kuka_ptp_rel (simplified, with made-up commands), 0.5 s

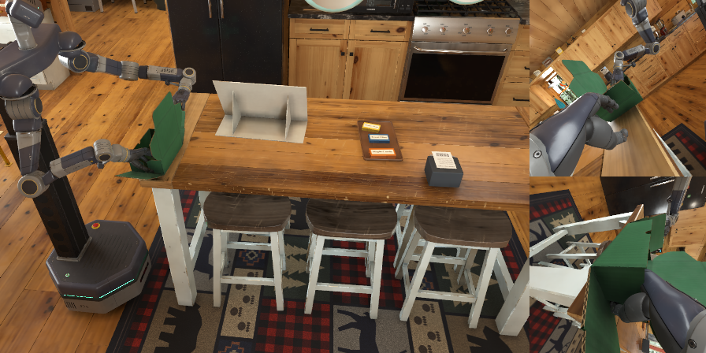R joints 77 23 -90 108 47 -58 -84, 483 -120 17, 66 -5 -75, 6 100 -2, 18, tips 18 44 123, 20 57 122, 4 99 126, -12 99 122, -27 99 105. L joints 53 60 -72 47 123 -100 -103, 484 252 54, -5 -52 -85, 9 85 -52, 49, tips 18 -34 125, 21 -98 125, 4 -99 125, -10 -40 66, -22 -39 60. Torso joints 657. Base. Camera 1146 -1554 1170, -10 78 -62, 99 11 -2

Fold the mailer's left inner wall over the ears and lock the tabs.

R: PTP_REL {A1 0.02, A2 0.00, A3 -0.03, A4 -0.10, A5 0.06, A6 0.07, A7 -0.08}
R: GRIP(3.7)
L: PTP_REL {A1 -3.79, A2 -9.63, A3 6.13, A4 2.71, A5 7.67, A6 0.69, A7 2.31}
L: GRIP(48.5)
